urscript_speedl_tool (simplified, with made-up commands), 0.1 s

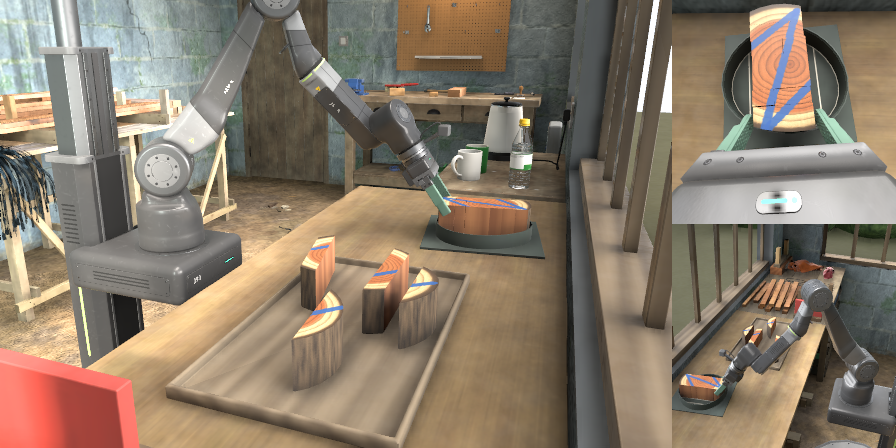R 248 334 1240, 55 82 -15, -25 0 -97, 89. Base. Camera 402, 0 29 96, 100 0 0

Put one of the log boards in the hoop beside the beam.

speedl(in_tool([0.059, 0.002, -0.081, 0.00, 0.00, 0.00]), a=5)
rq_move(49)
set_base([0.000, 0.000, 0.00])
